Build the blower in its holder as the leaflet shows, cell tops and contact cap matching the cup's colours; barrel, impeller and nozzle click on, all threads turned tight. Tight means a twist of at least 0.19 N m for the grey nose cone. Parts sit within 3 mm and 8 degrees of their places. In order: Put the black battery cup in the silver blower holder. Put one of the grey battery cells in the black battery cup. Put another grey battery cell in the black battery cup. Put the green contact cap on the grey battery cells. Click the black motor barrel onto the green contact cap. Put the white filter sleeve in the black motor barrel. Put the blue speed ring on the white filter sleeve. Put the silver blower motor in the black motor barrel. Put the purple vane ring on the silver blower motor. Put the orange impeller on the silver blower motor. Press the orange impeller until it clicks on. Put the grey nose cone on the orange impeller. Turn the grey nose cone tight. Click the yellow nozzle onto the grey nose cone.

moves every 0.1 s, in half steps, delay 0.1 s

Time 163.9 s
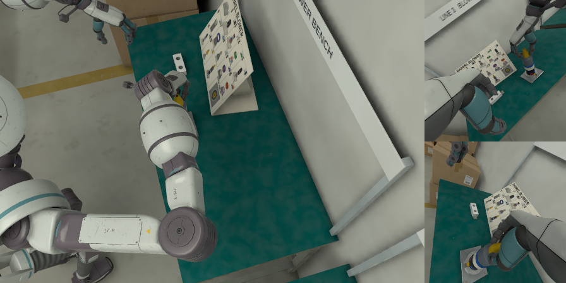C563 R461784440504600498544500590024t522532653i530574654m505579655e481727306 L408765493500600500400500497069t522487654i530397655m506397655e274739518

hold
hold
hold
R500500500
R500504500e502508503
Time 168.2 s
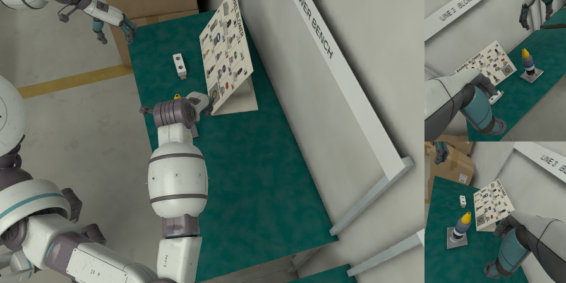C563 R480763404504600498544500590075t521510653i530606655m506605654e472734269 L408765493500600500400500497069t522487654i530397655m506397655e274739518

hold
hold
hold
hold
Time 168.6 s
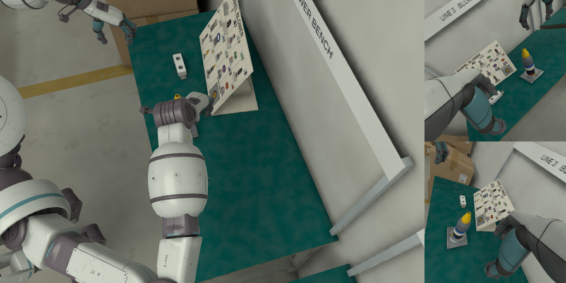C563 R480763405504600498544500590075t521510653i530606655m506605654e472734269 L408765493500600500400500497069t522487654i530397655m506397655e274739518

hold
hold
hold
hold
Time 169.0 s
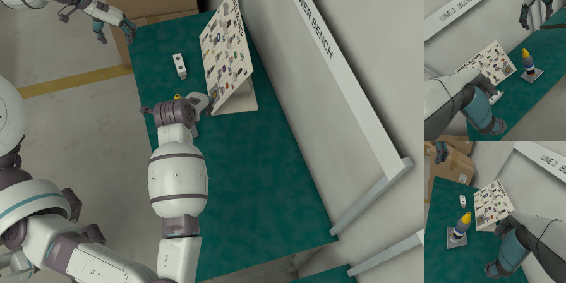C563 R480763404504600498544500590075t521510653i530606655m506605654e472734269 L408765493500600500400500497069t522487654i530397655m506397655e274739518

done
